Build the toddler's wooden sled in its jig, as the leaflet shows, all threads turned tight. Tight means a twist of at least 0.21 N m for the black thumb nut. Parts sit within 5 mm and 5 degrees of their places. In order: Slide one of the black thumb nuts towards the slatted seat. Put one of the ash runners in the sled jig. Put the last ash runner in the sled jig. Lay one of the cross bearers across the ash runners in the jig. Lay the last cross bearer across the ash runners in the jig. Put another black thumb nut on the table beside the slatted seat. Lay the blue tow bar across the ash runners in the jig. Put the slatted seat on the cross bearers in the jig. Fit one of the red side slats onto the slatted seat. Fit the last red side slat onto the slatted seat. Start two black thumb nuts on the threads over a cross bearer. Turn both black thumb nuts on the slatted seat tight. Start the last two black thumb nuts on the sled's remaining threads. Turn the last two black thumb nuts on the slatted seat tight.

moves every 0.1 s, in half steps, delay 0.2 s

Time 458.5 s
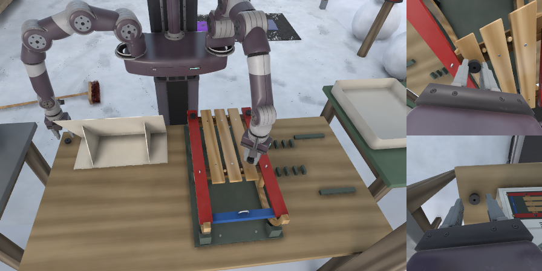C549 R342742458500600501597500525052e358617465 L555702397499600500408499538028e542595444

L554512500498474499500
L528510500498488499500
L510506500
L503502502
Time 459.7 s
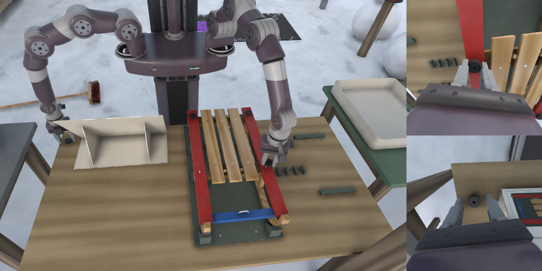C549 R343749457500600500596499526052e359624464 L567705397500600500402500517028e549600444

hold
R502498501500500500460
R502498501500500500460
R500498503500500500460
hold
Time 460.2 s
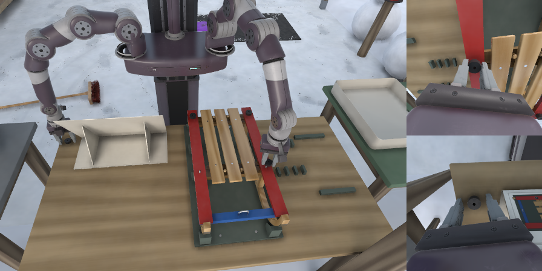C549 R343750457500600500596500526029e359625464 L567705397500600500402500517028e549600444

hold
R502498501
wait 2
R502472501
R502444501
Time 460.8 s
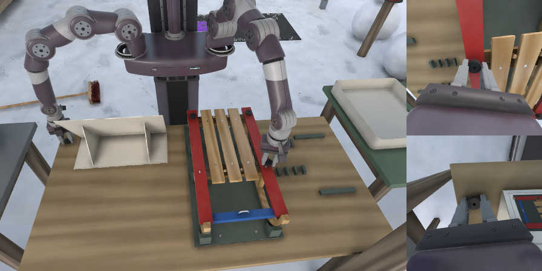C549 R342750457500600500596500526029e359625464 L567705397500600500402500517028e549600444

R502416501
R502396501
R502384501
R502384501
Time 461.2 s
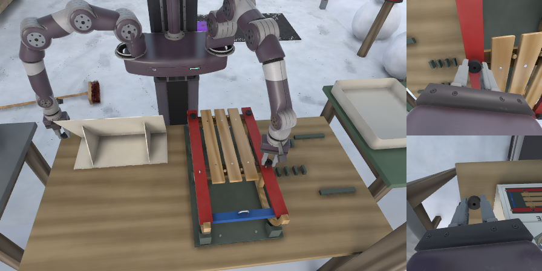C549 R342737456500600500596500526029e359615464 L567705397500600500402500517028e549600444

R502386501
R502386501
R504386501
R508384499
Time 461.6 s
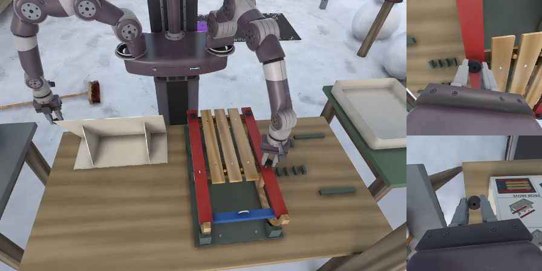C549 R343710456500600500596500526029e366587467 L567705397500600500402500517028e549600444

R517384495501496498500
R529392490501490498500
R551408481501478498500
R574430472500464497500
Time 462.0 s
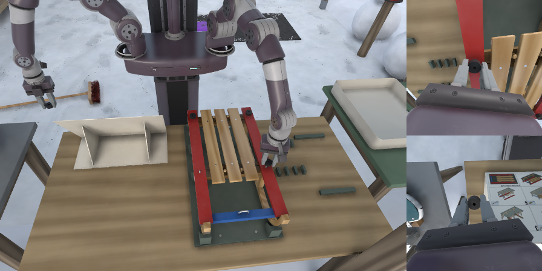C549 R345689455500600500596500528029e374573470 L567705397500600500402500517028e549600444

R591460463498456499500
R602482459500452500500
R605494458500452500500
R606498457500450497500
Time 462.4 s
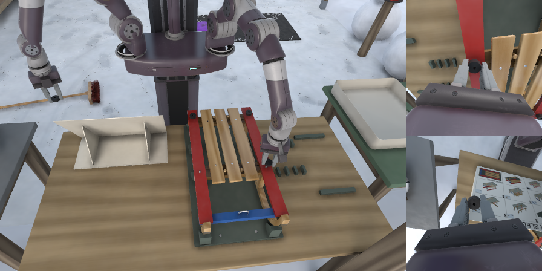C549 R361677449499600500585501552029e389560470 L567705397500600500402500517028e549600444

R607500455500446497500
R606500457500444497500
R605500458500442497500
R608500458498442496500
